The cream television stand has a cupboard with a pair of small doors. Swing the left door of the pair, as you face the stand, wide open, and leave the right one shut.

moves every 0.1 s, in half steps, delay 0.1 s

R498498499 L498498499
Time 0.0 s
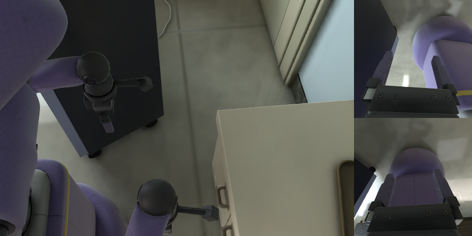C560 R489691295500600500508500400068e468651244 L457684358500600500508500400068e402647358

R499498497 L513506499500500496500e511500512
R499498494 L535518496501500491500e524502522
R499500490 L559530497502500485500
R500500486 L579540495501500479500
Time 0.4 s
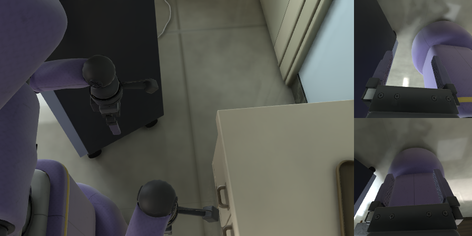C560 R489691294500600500508500400068e467651243 L462687357504600500508500400068e404647360

R498498499 L498498499500500500500
hold
hold
hold
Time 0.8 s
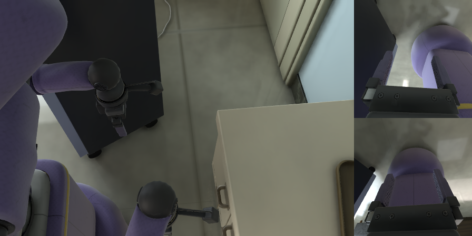C560 R489691294500600500508500400068e467651243 L464688357505600501508500400068e406648360

hold
hold
Le505506492
Le506514475
Le507518467
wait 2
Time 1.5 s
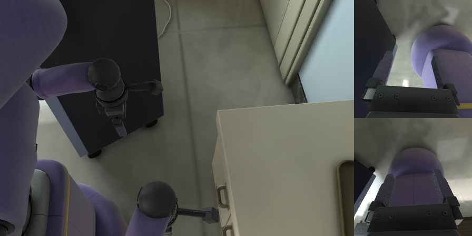C560 R489691294500600500508500400068e467651243 L464688357506600500508500400068e406650356

hold
L503502499
L516512501500498496500
L539526501497496489500
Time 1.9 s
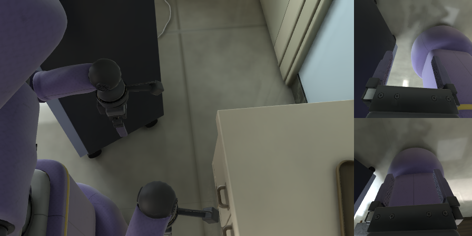C560 R489691294500600500508500400068e467651243 L464688357505600500508500400068e407651355

L563542502497494482500
L582554502498494477500
L594560500500496474500
L602562495504498472500
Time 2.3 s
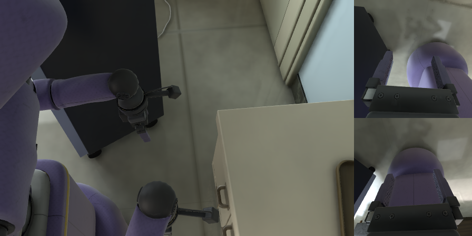C560 R489691294500600500508500400068e467651243 L480699358519598499512497401068e414654353

L600556492505500473500
L589546490506504475500
L574534487508506476500
L555522487506504480500
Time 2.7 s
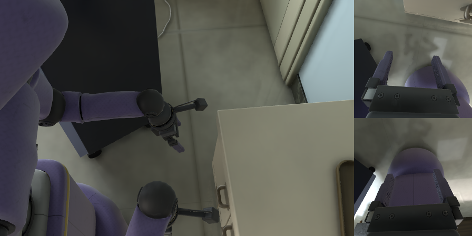C560 R489691294500600500508500400068e467651243 L501712357537593502510498401068e427658350

L534512491503504488500
L515504495
L503498499501500498500
hold
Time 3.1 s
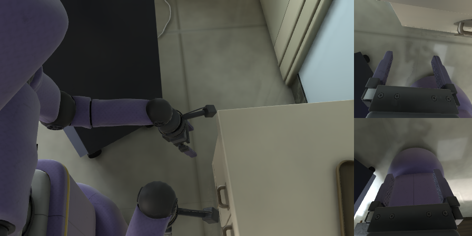C560 R489691294500600500508500400068e467651243 L508714355543590503508500400068e433658348

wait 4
L498496499
hold
L498498499
hold
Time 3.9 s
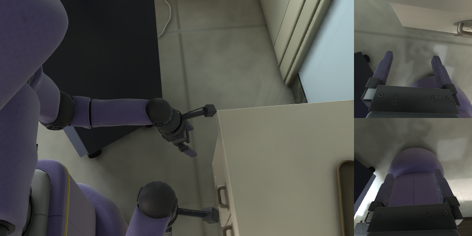C560 R489691294500600500508500400068e467651243 L507714355543590503508500400068e432658348

hold
R501500475
R503498450
R503498443
R502500447
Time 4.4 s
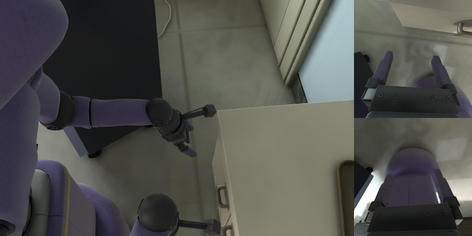C560 R490691287500600500508500400068e466650238 L507714355543590503508500400068e432658348

R501500468
hold
hold
hold
R500500500e493510507 L498500499
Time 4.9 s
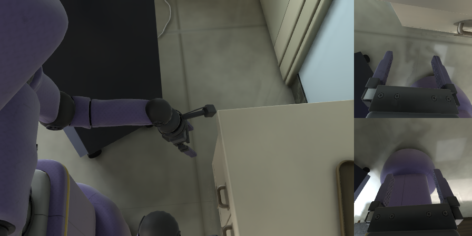C560 R490691281500600500508500400068e464648232 L507714355543590503508500400068e432658348

R500504500e476528520 L498504499e503502514
R498506499e463536529 L498506499e503502521
Re468530529 L500500500e504500517
hold
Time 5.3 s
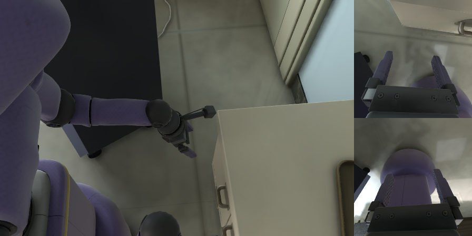C560 R491692281500600500508500400068e460653235 L507715355543590504508500400068e432659350

hold
hold
L500500496
L507500481497500498500e513500499
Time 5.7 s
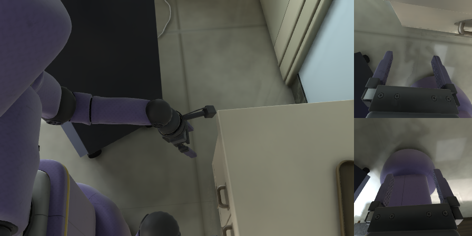C560 R490692281500600500508500400068e457655237 L508715355543590503508500400068e432659351

L517500458494502499500e522498499
L526500436491504499500e533498500
L530500418487504499500e542496498
L529500405486504500500e549494497
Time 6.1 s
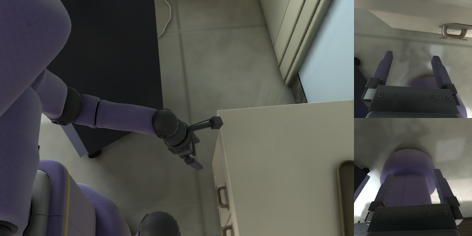C560 R490692281500600500508500400068e457655237 L511716346544590499507496400068e436659351

L524500402489506503500e554492496
L516504406492506502500e556488497
L509508418496504502500e558484498
L503512438501502503500e558480498
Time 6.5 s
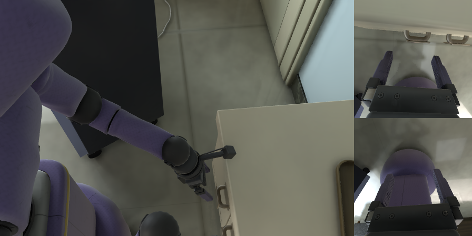C560 R490692281500600500508500400068e457655237 L517717323543590490503488401068e447657350

L500514462503500502500e555478499
L501514484508498503500e549476500
L502514504510496499500e545478500
L504512517511496497500e537480502
